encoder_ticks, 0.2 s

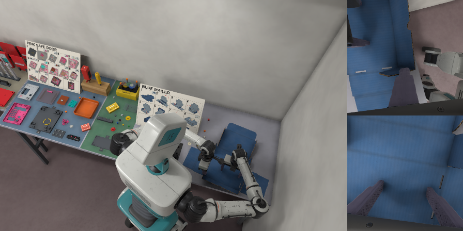R joints 70 45 -86 97 74 -81 35, 468 -220 15, 2 0 -100, 30 -96 0, 100. L joints 67 -3 -78 93 -108 97 18, 332 -113 91, -7 -10 -99, -95 -29 10, 0. Torso joints 378. Base. Camera -284 -373 1696, 41 34 -84, 66 -75 2
2841,2555,1070,3146,2889,1127,2451,100,2812,2018,1161,3102,815,3154,2258,0,378,0,0,2048

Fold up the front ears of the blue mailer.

2836,2550,1061,3143,2879,1127,2453,100,2810,2034,1162,3052,819,3135,2199,0,376,0,0,2048
